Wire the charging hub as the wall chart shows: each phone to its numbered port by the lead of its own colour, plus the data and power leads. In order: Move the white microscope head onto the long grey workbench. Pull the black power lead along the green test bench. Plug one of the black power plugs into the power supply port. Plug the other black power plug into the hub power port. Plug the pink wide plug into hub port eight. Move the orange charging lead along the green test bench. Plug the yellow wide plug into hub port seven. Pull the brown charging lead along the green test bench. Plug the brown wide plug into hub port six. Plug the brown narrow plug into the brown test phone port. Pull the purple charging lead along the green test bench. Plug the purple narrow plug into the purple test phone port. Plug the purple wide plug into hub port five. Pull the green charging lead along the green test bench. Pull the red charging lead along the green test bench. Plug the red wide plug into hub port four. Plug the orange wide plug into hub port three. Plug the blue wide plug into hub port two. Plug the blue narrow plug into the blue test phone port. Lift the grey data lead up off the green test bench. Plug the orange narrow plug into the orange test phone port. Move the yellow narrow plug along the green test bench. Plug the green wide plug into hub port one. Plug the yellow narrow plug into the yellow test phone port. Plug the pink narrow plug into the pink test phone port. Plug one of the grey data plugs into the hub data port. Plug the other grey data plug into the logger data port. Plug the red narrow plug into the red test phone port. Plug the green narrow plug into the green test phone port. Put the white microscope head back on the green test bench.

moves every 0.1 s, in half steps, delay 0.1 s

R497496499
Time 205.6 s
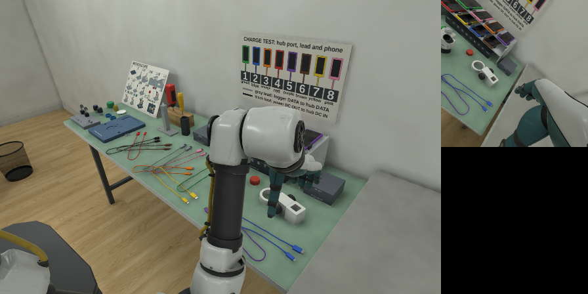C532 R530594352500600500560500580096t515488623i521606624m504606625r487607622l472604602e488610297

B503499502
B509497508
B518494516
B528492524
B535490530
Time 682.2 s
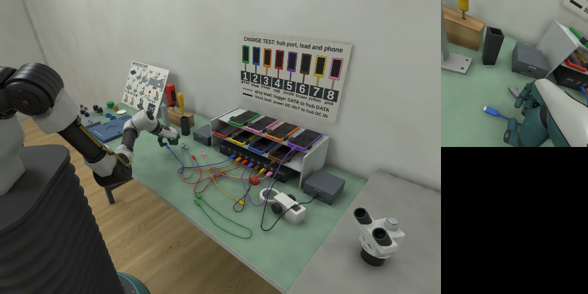C532 R431665523490598518588500548010t518529606i518565608m506543574r490540566l479539560e406626422

hold
R489508519500496500500
R479522538500492500500
R479532533500492500500
R486536519
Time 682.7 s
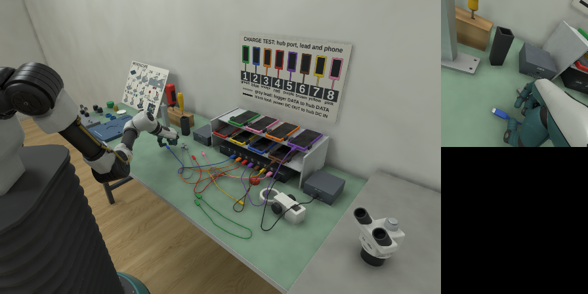C532 R429668528489598518586500551010t518529606i518565608m506543574r490540566l479539560e404625426

R493530507
R498518501
R499506498
hold
hold
Rt500505500i500495500
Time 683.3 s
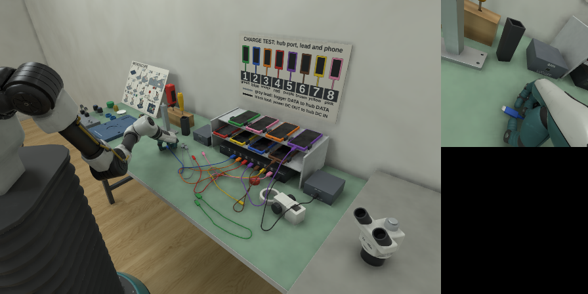C532 R427675530489598518585500552010t518529606i518565608m506543574r490540566l479539560e401624428

hold
Ri501495500
Ri501495500
Ri501495500
Rt500500499i500498499
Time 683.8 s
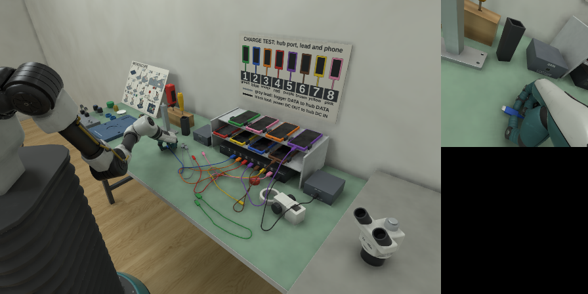C532 R427675530489598518585500552002t518534606i519558608m506543574r490540566l479539560e401625428

Rt501507496i501493495m500500498r500500498l500500498
Rt502514492i503487491m500500497r500500497l500500497
R499496498t502516491i503485490m500500497
R499490498t501514493i503487493m500500497r500500497l501500497
R499478498t500509496i502491496m500500497r499500497
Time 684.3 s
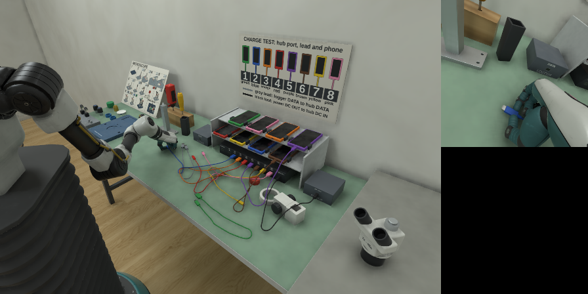C532 R427675530489598518585500552001t518534606i518557607m506543571r491540563l479539557e401625428

R501460497t500507496i502492496m500500497l501501498
R502450496m500500497r500500497l500500498
R501448494m500500497l500500498
R499454496
R499472498t500507497m500500497r500501498l500501498
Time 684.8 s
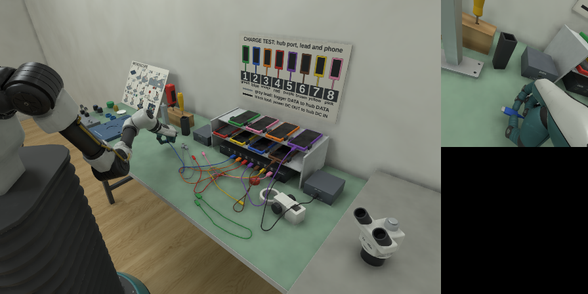C532 R428664529489598518585500552001t518535606i520557608m506543566r490540558l479539553e403625427

R499488498
hold
Rm500501499r499501499l500501499
R501492497
R507470493499504498500
R519444485499510498500t501507497m500501500r500502499l500501500
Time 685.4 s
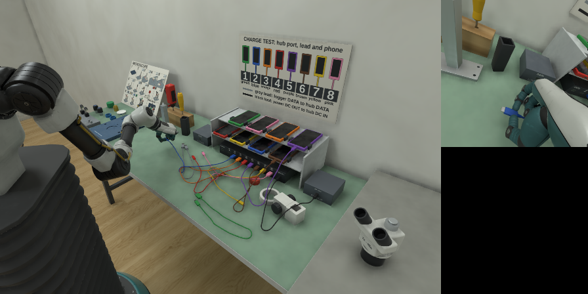C532 R428662529489598518585500552001t518535606i520557608m506544563r490542556l478541551e404624427

R537426476496520498500
R553424465493528497500
R568426457493532497500t501509495i501490494
R573436451496534498500t501511494i501489493
R580448447497534499500t502513493i502487492
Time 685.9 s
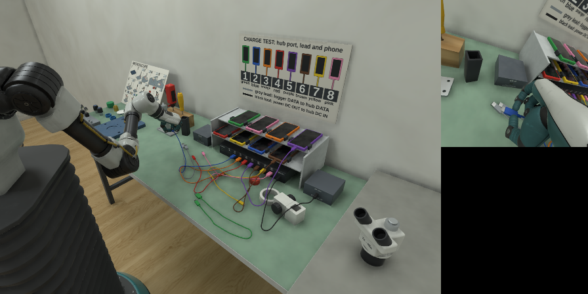C532 R440645522494599516594500534001t518535606i520557608m506545563r490543556l478542551e413622428

R583458445500534500500t502515492i503485491
R588468444503532501500t502514492i503486491
R589476443504530499500t501512494i503488493m500500499
R590484445504528499500t501507496i502492495l500500499
R592488443504530499500
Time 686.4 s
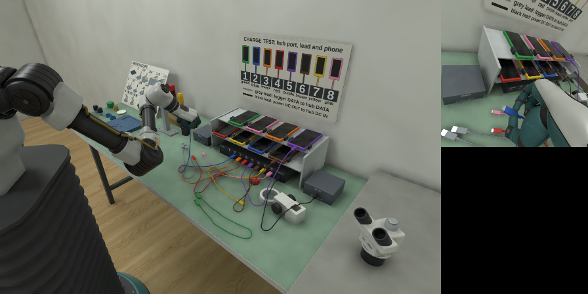C532 R463636508499598518600500504002t518534606i518557608m506545563r490543556l478542551e436612420

R592492446503532501500
R592494451502534499500t500508496i501491495l501500500
R589496457499536498500t500510495i501490494
R583498459497536499500
R579502460497536502500t500507497i501492496
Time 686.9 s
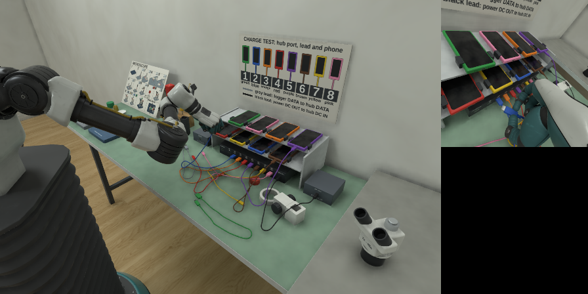C532 R489635494506598520597500474002t518534606i519557608m506545562r490543555l478542550e458593410

R575506455497538502500t501509495i502490494
R573514447497538499500t501508496i502491495
R573522440499536498500i501492495
R569536437502534496500
R566546444504530495500t501509496i501490494
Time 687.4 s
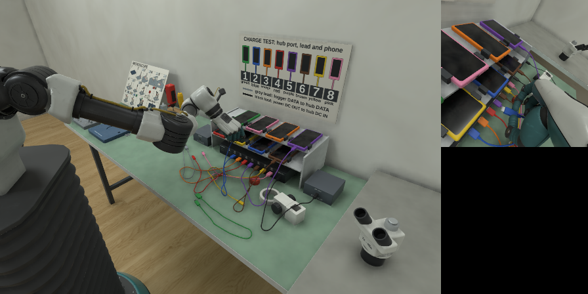C532 R510639481511598515582500443002t518534606i520557608m506545562r490543555l478542550e462585410

R552552466502520496500t501511494i502489493m500500501
R534546489501510497500t501513493i503487492
R512530499t501515492i503486491
Rt502517490i504484489
R496496501500500500500t501516491i503485490
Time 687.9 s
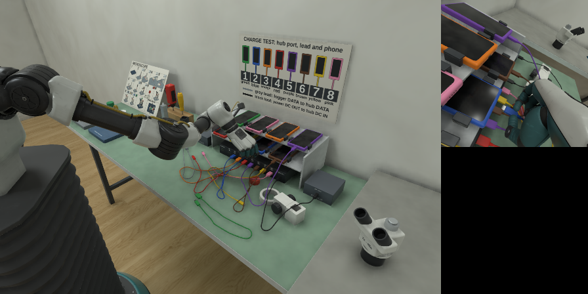C532 R523652474515598515571500430002t518534606i518557608m506545563r490543555l478542550e456593414

Rt500511494i502489493m500500499
Rt500507496i502492495
Ri502492495
hold
R499496498501498497500
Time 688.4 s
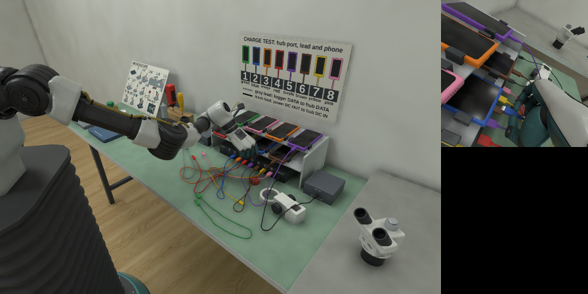C532 R523652474515598515571500430002t518534606i519557608m506545562r490543555l478542550e456594415

R500496500501496497500
R501494502500494500500
R499494503500494500500
R498496501500496500500
hold
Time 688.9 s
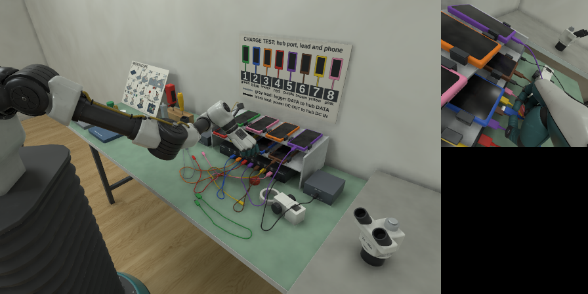C532 R524652475515598515574499432002t518534606i519557608m506545562r490543555l478542550e456593414

hold
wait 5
R499494498
R501494502
R502494503
R501496504
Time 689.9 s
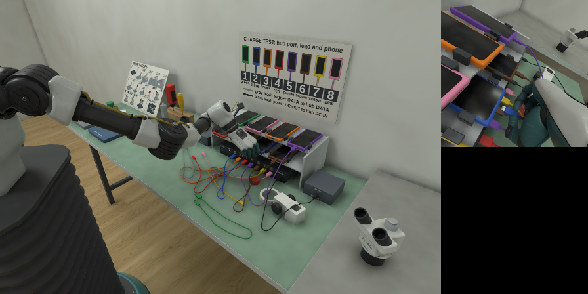C532 R524651475515598515574499433002t518534606i519557608m506545562r490543555l478542550e456594415

R502496503
R502496503
R502496503500502500500
R502494503500504500500
Rt500508496i501491494m500500501
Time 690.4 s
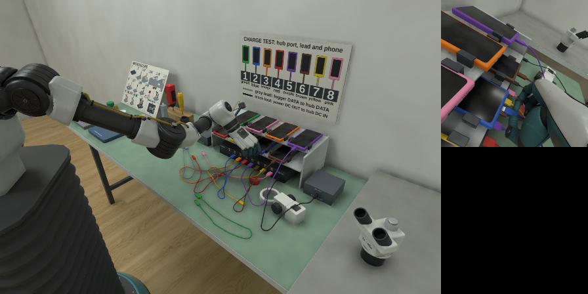C532 R525652476514598515574499432002t518534606i519557608m506545562r490543555l478542550e454595418

R498494501t502510495i502489493
Rt502512494i503488492
Rt502514493i502486491
Rt502515492i502485490
Rt502514493i503486491
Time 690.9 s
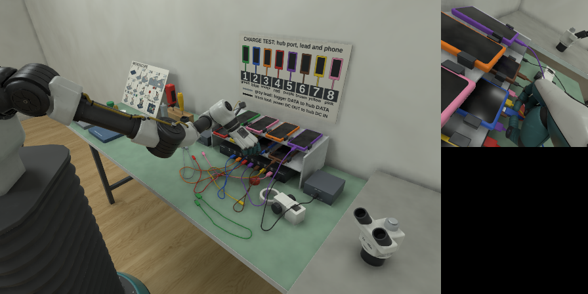C532 R526651476515598514573499432001t517535606i519557608m506545563r490543555l478542550e454595419

Rt502515491i502485489
Rt503517490i503483488
R501494502502506499500
R502494503502510499500
R502494506500512500500
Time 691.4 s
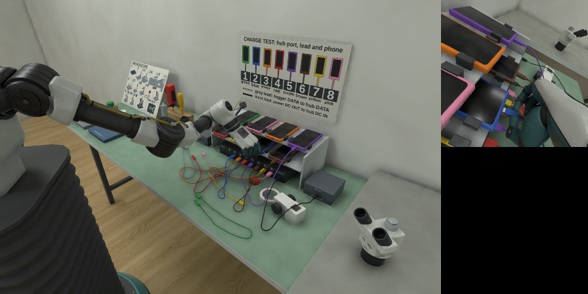C532 R526651477515598515571499430001t517535606i519557608m506545563r490543555l478542550e453595420

R503494508500510500500
R502494506500506500500
hold
hold
hold
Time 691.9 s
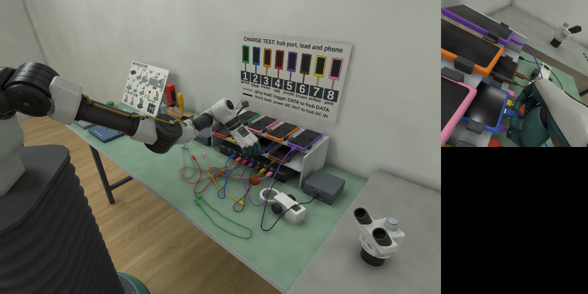C532 R526651477516598514567500426001t516535606i519557608m506545563r490543555l478542550e451596426

R497494499t504513493i503487491
R496494498t501505498i501495498
Rt500499500i500501500
Rt500496501i500503500
Rt500495501i500504500
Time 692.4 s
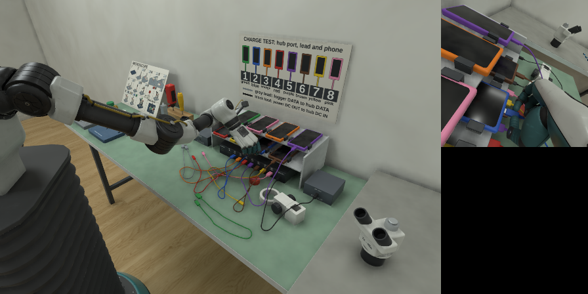C532 R526651477516598514567500426002t516534606i518558608m506545563r490543555l478542550e451596425

Rt500497500i499504500
Rt501500500m500499505r500499502l500499503
Rm500498507r500498506l501497504
Rt501501500m500498508r500498504l500499504
Rm500500506r500498506l500499503
